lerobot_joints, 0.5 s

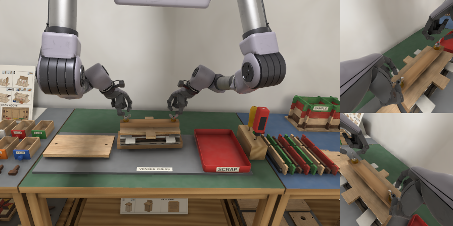R joints -37 8 107 -145 42 157, 218 -118 1004, -13 24 -96, 97 25 -7, 14, tips 16 26 109, 23 67 109, 5 43 75, -11 40 66, -27 38 60. L joints -33 4 105 -145 49 147, 232 93 1003, -17 -21 -96, -91 40 7, 14, tips 16 -26 109, 23 -67 109, 5 -43 74, -11 -40 66, -27 -38 59. Torso joints 770. Base. Camera -712 111 1467, 88 -20 -44, -20 -98 5
{"right_j1.pos": -37.1, "right_j2.pos": 7.6, "right_j3.pos": 107.1, "right_j4.pos": -145.1, "right_j5.pos": 42.2, "right_j6.pos": 157.1, "right_grip.pos": 15, "right_thumb_x.pos": 15.7, "right_thumb_y.pos": 25.9, "right_thumb_z.pos": 108.7, "right_index_x.pos": 22.7, "right_index_y.pos": 66.7, "right_index_z.pos": 109.2, "right_middle_x.pos": 5.0, "right_middle_y.pos": 43.5, "right_middle_z.pos": 74.6, "right_ring_x.pos": -11.3, "right_ring_y.pos": 40.0, "right_ring_z.pos": 66.4, "right_little_x.pos": -27.0, "right_little_y.pos": 37.5, "right_little_z.pos": 59.8, "left_j1.pos": -32.5, "left_j2.pos": 3.9, "left_j3.pos": 104.7, "left_j4.pos": -144.6, "left_j5.pos": 49.5, "left_j6.pos": 146.9, "left_grip.pos": 15, "left_thumb_x.pos": 15.7, "left_thumb_y.pos": -25.9, "left_thumb_z.pos": 108.6, "left_index_x.pos": 22.7, "left_index_y.pos": -66.7, "left_index_z.pos": 109.3, "left_middle_x.pos": 5.0, "left_middle_y.pos": -43.4, "left_middle_z.pos": 74.1, "left_ring_x.pos": -11.3, "left_ring_y.pos": -40.2, "left_ring_z.pos": 66.0, "left_little_x.pos": -27.0, "left_little_y.pos": -37.6, "left_little_z.pos": 59.4, "t1.pos": 769.6, "forward.pos": 0.0, "left.pos": 0.0, "turn_left.pos": 0.0}

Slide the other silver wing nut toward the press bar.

{"right_j1.pos": -36.5, "right_j2.pos": 7.0, "right_j3.pos": 104.0, "right_j4.pos": -143.9, "right_j5.pos": 40.4, "right_j6.pos": 154.7, "right_grip.pos": 15, "right_thumb_x.pos": 15.8, "right_thumb_y.pos": 25.1, "right_thumb_z.pos": 108.1, "right_index_x.pos": 22.7, "right_index_y.pos": 67.1, "right_index_z.pos": 108.7, "right_middle_x.pos": 5.0, "right_middle_y.pos": 43.5, "right_middle_z.pos": 74.7, "right_ring_x.pos": -11.3, "right_ring_y.pos": 40.0, "right_ring_z.pos": 66.9, "right_little_x.pos": -27.0, "right_little_y.pos": 37.6, "right_little_z.pos": 60.4, "left_j1.pos": -31.9, "left_j2.pos": 3.6, "left_j3.pos": 101.9, "left_j4.pos": -143.7, "left_j5.pos": 47.8, "left_j6.pos": 144.9, "left_grip.pos": 15, "left_thumb_x.pos": 15.8, "left_thumb_y.pos": -25.8, "left_thumb_z.pos": 108.6, "left_index_x.pos": 22.5, "left_index_y.pos": -66.9, "left_index_z.pos": 109.4, "left_middle_x.pos": 5.0, "left_middle_y.pos": -43.4, "left_middle_z.pos": 74.2, "left_ring_x.pos": -11.3, "left_ring_y.pos": -40.2, "left_ring_z.pos": 66.1, "left_little_x.pos": -27.0, "left_little_y.pos": -37.6, "left_little_z.pos": 59.5, "t1.pos": 769.6, "forward.pos": 0.1, "left.pos": 0.1, "turn_left.pos": 0.0}
